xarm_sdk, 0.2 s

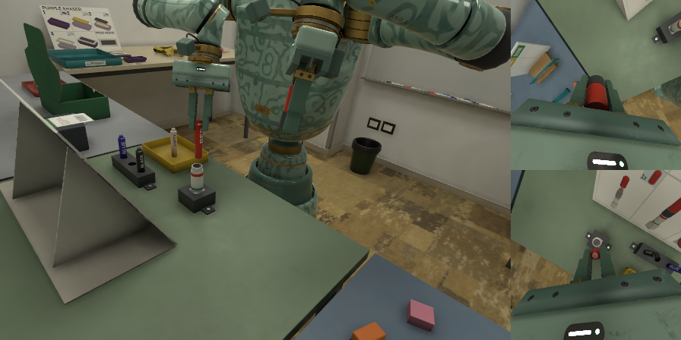R 501 122 182, 28 23 -93, 65 -76 1, 15. L 526 362 265, 33 9 -94, -73 -60 -31, 30. Base. Camera 883 601 420, -67 -56 -48, -67 73 9
right.set_servo_cartesian([500.9, 121.7, 182.2, 179.6, -21.5, 40.8])
right.set_gripper_position(120)
left.set_servo_cartesian([525.9, 361.5, 264.8, -161.7, -7.7, -53.1])
left.set_gripper_position(232)
base.move(0.0, 0.0, 0.0)

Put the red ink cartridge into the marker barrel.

right.set_servo_cartesian([505.2, 125.3, 182.6, 179.6, -21.6, 40.8])
right.set_gripper_position(4)
left.set_servo_cartesian([525.8, 361.4, 265.0, -161.7, -7.7, -53.2])
left.set_gripper_position(3)
base.move(0.0, -0.1, 0.0)
